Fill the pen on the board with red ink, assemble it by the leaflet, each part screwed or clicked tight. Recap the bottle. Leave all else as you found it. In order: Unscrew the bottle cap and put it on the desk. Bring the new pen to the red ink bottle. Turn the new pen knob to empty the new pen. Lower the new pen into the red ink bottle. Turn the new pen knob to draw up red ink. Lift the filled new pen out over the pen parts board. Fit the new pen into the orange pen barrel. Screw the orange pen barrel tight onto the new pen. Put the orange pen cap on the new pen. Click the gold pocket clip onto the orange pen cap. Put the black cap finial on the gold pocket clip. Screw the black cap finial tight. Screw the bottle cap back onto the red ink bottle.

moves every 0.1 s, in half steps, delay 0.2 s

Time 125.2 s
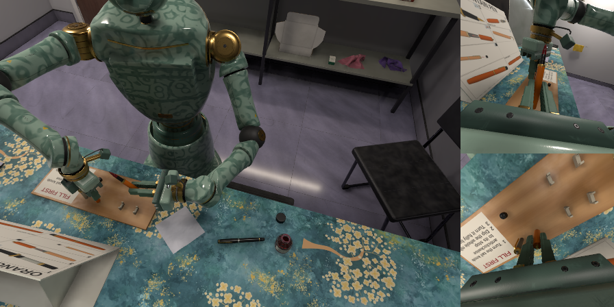C552 R397687358500600500580500440014e341616401 L430672356401508509509502600013e520678413

R514424503493460482500
R523418503488438472500
R530412504481420462500
R533406504473414459500
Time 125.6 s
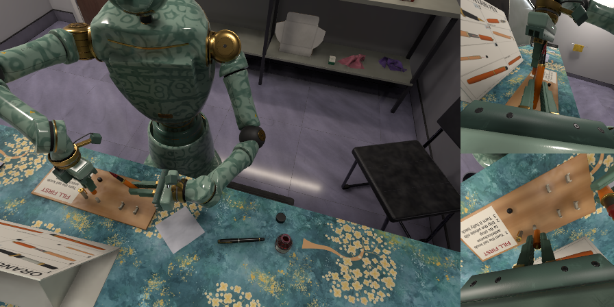C552 R398672358508600498589492455014e338610404 L430672356401508509509502600013e520678413

R531406505466414461500
R531416505463422464500e472504520
R530430504461432468500
R527464501471454478500
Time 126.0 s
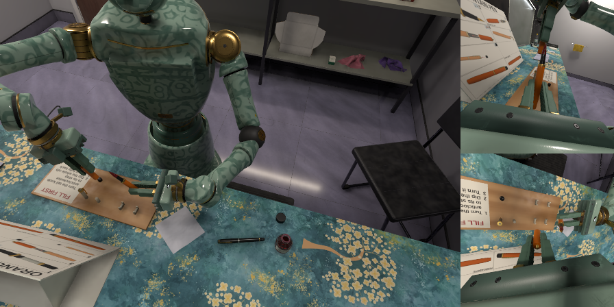C552 R405652359539592494591463519014e330609409 L430672356401508509509502600013e520678413

R523496500484476487500
R516512498493490493500
R510514501
R504508501
